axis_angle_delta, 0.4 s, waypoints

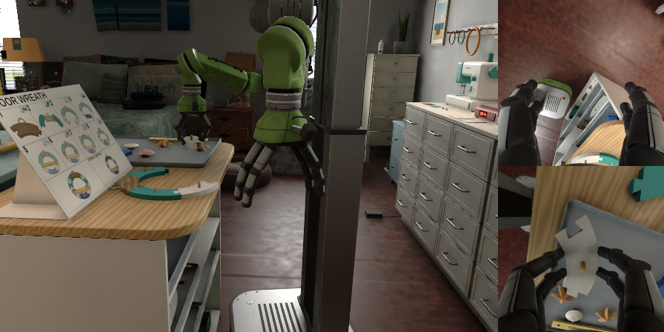R 355 -61 78, 1 0 -100, 98 19 1, 46, tips 18 -30 146, 18 32 146, -18 31 146, -18 -30 146. L 171 619 120, 0 0 -100, 95 33 0, 126, tips 18 74 147, 18 -74 147, -18 -74 147, -18 74 147. Base. Camera 297 1309 359, -10 -96 -26, -100 10 1

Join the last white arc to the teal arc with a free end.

right position: 0.0 2.0 0.2; rotation: -0.01 0.01 1.00 38.7; gripper: 3.1; thumb: 0.0 1.0 -0.2; index: 0.0 -1.5 -0.3; middle: 0.0 -1.5 -0.3; ring: 0.0 1.4 -0.3
left position: 0.0 0.0 0.0
base: 0.0 0.1 0.0
